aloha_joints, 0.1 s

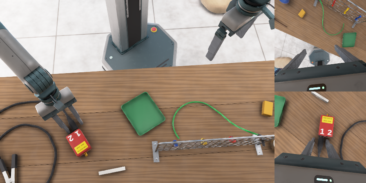R joints 40 112 -66 117 88 -38 15, 398 -646 22, 39 -2 -92, -4 -100 0, 48. L joints 117 1 -91 74 116 -96 74, 574 -103 297, 0 0 -100, 0 -100 0, 128. Torso joints 598. Camera 742 -583 922, -31 23 -92, 61 79 -1
[2.039, 0.013, -1.595, 1.290, 2.027, -1.681, 1.298, 1.00, 0.693, 1.953, -1.158, 2.049, 1.532, -0.666, 0.265, 0.37, 0.598]

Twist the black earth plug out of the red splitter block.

[2.039, 0.013, -1.595, 1.289, 2.027, -1.681, 1.298, 1.00, 0.692, 1.952, -1.157, 2.051, 1.530, -0.667, 0.268, 0.06, 0.598]
